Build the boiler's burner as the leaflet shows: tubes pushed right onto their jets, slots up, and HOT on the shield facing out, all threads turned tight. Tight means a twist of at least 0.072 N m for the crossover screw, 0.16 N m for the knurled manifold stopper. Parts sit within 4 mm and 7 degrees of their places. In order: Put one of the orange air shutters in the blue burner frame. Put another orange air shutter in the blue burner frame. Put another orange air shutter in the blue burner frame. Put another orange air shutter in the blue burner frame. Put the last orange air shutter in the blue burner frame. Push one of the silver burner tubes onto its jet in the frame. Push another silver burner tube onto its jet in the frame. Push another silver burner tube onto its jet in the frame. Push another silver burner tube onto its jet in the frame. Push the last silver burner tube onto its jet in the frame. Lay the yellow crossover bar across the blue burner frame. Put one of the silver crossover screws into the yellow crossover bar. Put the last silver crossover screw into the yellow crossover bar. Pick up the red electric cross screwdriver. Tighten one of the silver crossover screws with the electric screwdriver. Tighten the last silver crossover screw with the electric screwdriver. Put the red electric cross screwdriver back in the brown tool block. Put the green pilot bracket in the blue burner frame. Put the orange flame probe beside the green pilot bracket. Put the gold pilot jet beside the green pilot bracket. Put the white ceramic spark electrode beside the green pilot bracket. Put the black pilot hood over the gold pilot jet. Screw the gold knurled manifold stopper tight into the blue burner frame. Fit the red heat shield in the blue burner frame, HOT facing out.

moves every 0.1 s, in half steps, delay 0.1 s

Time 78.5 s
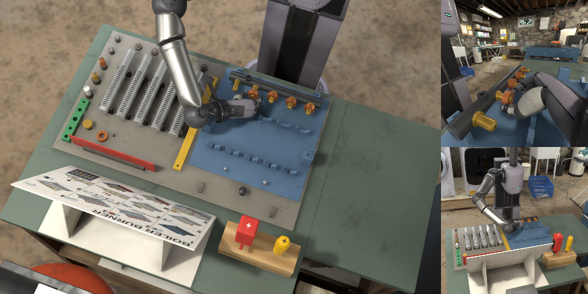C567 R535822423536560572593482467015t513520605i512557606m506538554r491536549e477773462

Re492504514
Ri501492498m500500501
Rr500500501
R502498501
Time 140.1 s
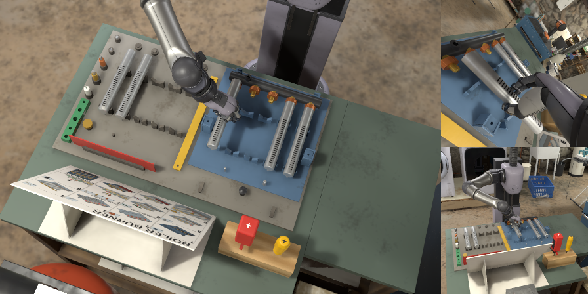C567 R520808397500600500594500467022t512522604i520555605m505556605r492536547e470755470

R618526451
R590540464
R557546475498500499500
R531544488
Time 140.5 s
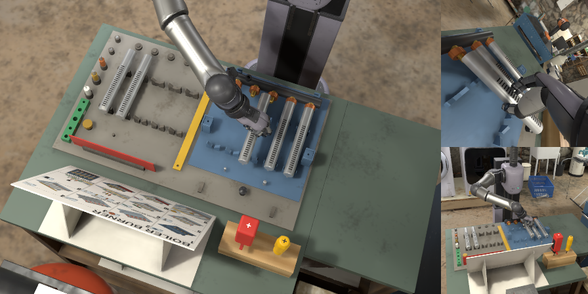C567 R537814390500600500594500467022t512522604i520555605m505556605r492536547e477756458

R514532496e506522493
R506518500
hold
hold
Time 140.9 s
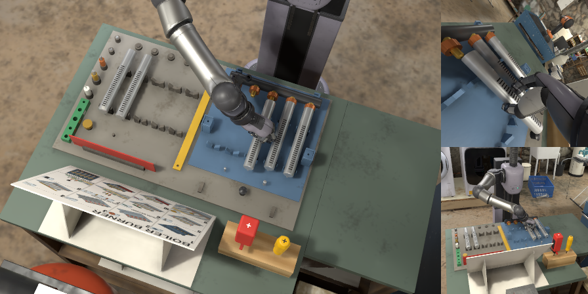C567 R538818389500600500594500467022t512522604i520555605m505556605r492536547e478759456

hold
hold
hold
hold
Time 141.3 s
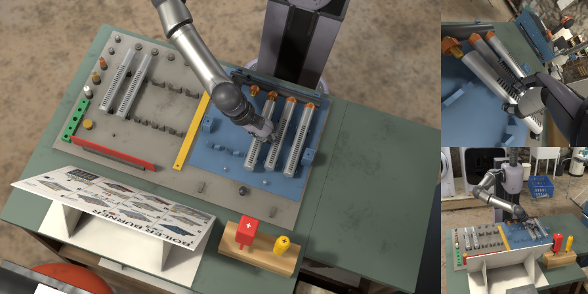C567 R538818389500600500594500467022t512522604i520555605m505556605r492536547e478759456

R501498502
R501504502
R501510504
R501518504500502500500
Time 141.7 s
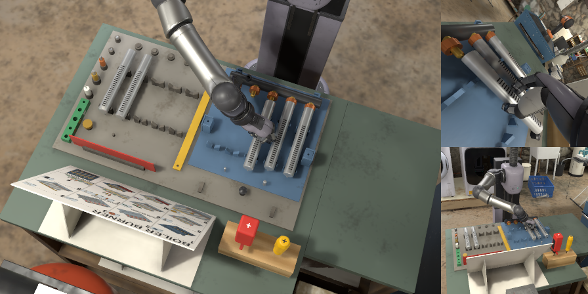C567 R538819389500600500594500467022t512522604i520555605m505556605r492536547e478759457

R500522506
R503520511
R506512516
R510504524
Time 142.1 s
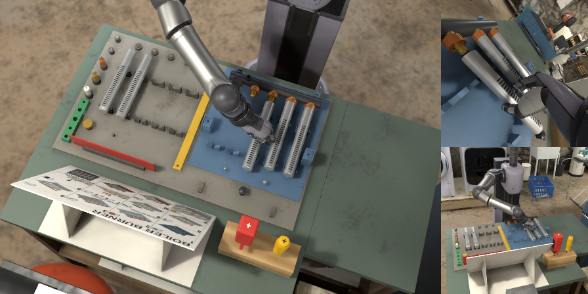C567 R538822391500600500594500466022t512522604i520555605m505556605r492536547e478760457

R511500528
R511498528
R510498522
R506498514
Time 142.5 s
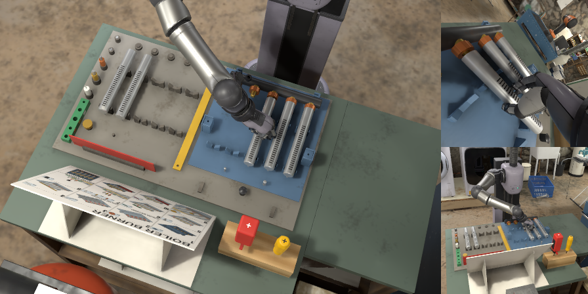C567 R539823395500600500594500466022t512522604i520555605m505556605r492536547e476759459

hold
hold
hold
hold
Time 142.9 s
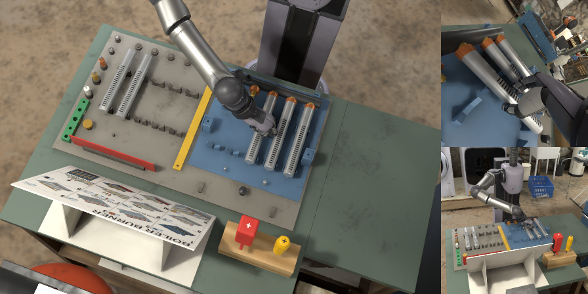C567 R540823395500600500594500466022t512522604i520555605m505556605r492536547e476759460

hold
hold
Rt501519494i499489497m500492498
Rt500508498i500495499m500497499
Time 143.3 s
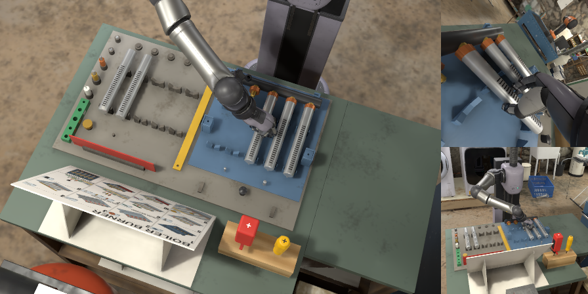C567 R540823395500600500594500466022t512522604i520556605m505556605r492536547e476759460

Rt500499500i500501500m500501500
Rt500498500i500502500m500502500
Rt500497500i499503500m500503500
Rt500496500i500504500m500503500
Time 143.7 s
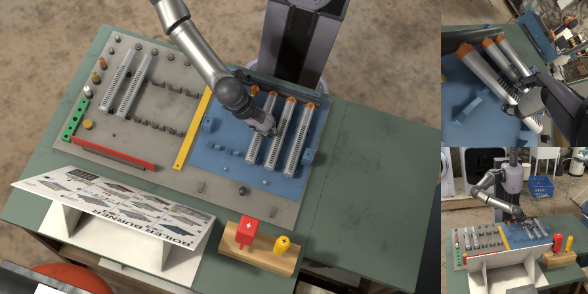C567 R540823395500600500594500466027t511519604i520558606m505559605r492536547e476759460

R504500501t501494500i500506500m500506500r500499503
Rt501496500m500504500r500499504
Rr500499504
Rr500499505
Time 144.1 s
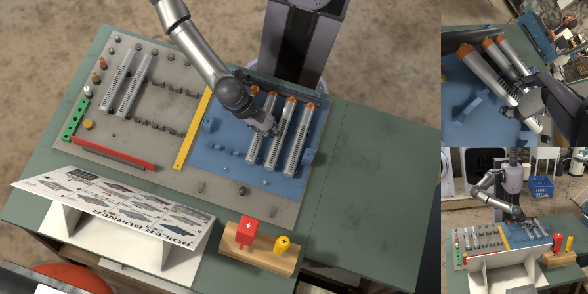C567 R540823395500600500594500466037t512515604i520564606m505563605r492535551e476759460

Rm501502500r500499504
Rr500500503
Rr500500502
hold
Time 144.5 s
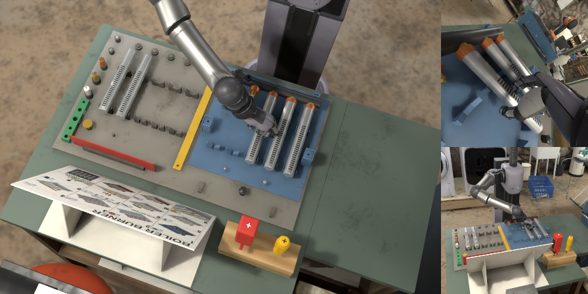C567 R540823395500600500594500466037t512514604i520564606m506563605r492534555e476759460

Rm500503501
hold
hold
hold
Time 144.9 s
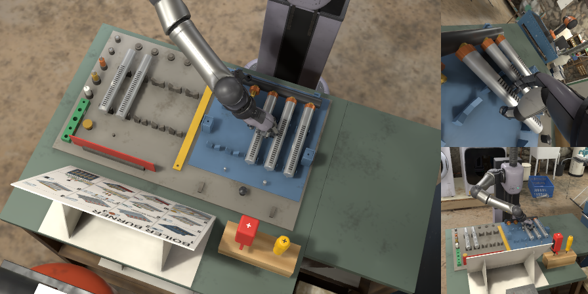C567 R540823396500600500594500466037t512514604i520564606m505563605r492534555e476759460

Rm500503500
R502494501
R502486501
R502472501m500504500
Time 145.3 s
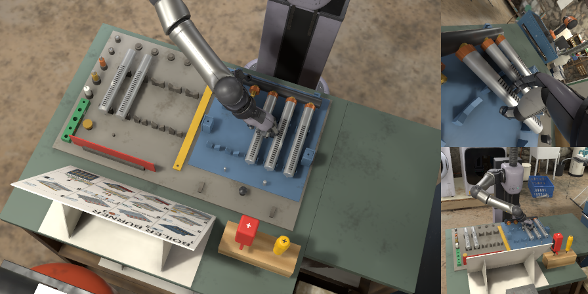C567 R539822396500600500594500466038t512514604i520564606m505564605r492534555e476759460

R499454502m500503501
R486440506m500500501
R463436514m500498500e477482535
R433442524
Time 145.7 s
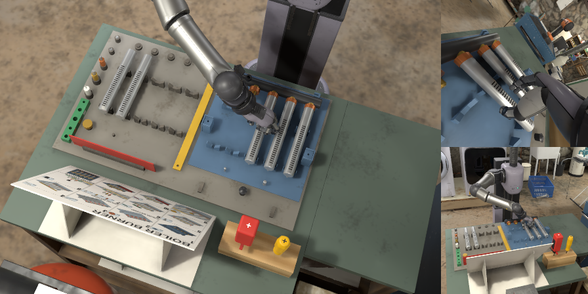C567 R538814396500600500594500466039t512514604i520564606m505566606r492534555e474755462

R400458535m500498499
R372474546
R355488553
R346496557
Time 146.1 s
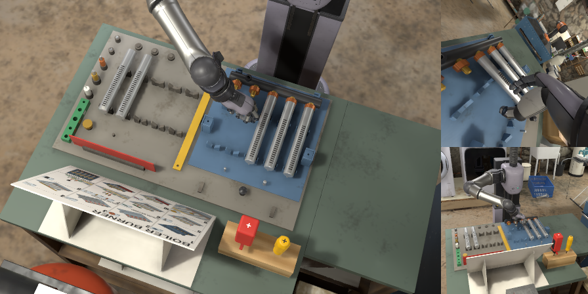C567 R519809402500600499594500466038t512514604i520564606m505564605r492534555e468754475

R341498558e472510594
R339498557e480510584
R339498557e487510573
R339500557
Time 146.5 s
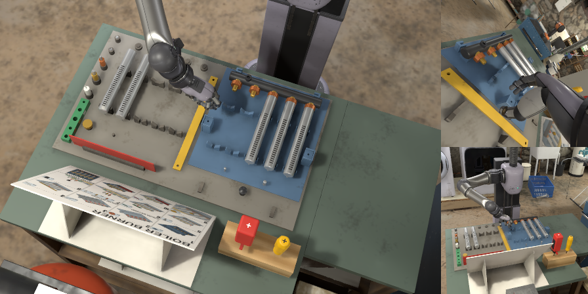C567 R494809412500600499594499466038t512514604i520564606m505564605r492534555e464756490

R339500557502498501500
R344502556
R348504556
R365510550
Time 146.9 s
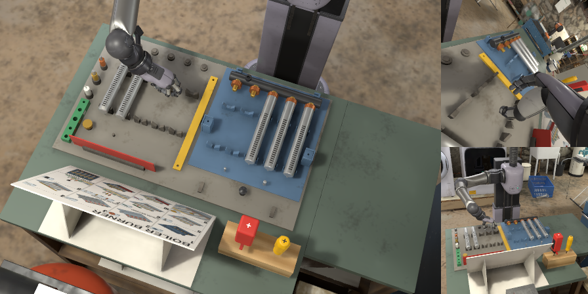C567 R468809421501600500594499467038t512514604i520564606m505564605r492534555e464756496

R388518540
R421524529
R452526515
R477522508
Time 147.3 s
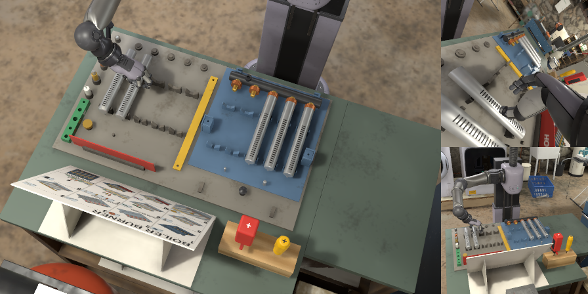C567 R453813427501600500594499467038t512514604i520564606m505564605r492534555e464757495

R493512502499500502500
hold
R502500501
hold
